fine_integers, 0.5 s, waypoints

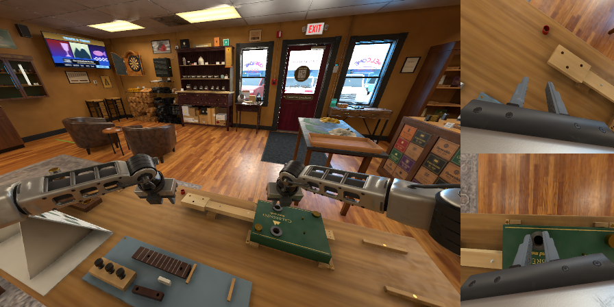R 609 -85 72, 38 5 -92, 12 -99 0, 22. L 508 321 113, 41 8 -91, 21 -98 0, 35. Base. Camera 130 17 514, 88 16 -44, 18 -98 0
60918,-8547,7224,-30514,-1777,-6056,2174,50834,32113,11267,-30147,-3172,-6583,3458,0,0,0

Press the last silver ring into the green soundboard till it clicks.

60762,-8678,5939,-30595,-1781,-5772,2174,50836,32111,11270,-30147,-3172,-6585,3458,-8,0,-1
